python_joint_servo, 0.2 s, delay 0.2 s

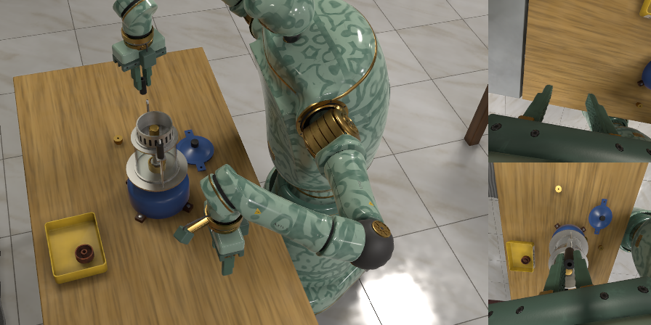R joints 143 14 -98 86 -93 115 -79, 494 -25 334, 0 0 -100, -93 -36 0, 14. L joints 155 82 -113 110 161 -143 87, 427 443 270, 0 -1 -100, 2 -100 1, 55. Torso joints 170. Base. Camera 636 1118 1361, -22 -62 -75, -96 28 5
right.servo_j([2.500, 0.237, -1.713, 1.497, -1.629, 2.010, -1.376])
right.gripper.move(0.014)
left.servo_j([2.702, 1.436, -1.973, 1.913, 2.814, -2.499, 1.512])
left.gripper.move(0.055)
torso.move(0.170)
base.move(0.000, 0.000, 0.000)

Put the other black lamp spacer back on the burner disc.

right.servo_j([2.486, 0.217, -1.699, 1.514, -1.627, 1.990, -1.344])
right.gripper.move(0.000)
left.servo_j([2.702, 1.437, -1.973, 1.912, 2.814, -2.499, 1.511])
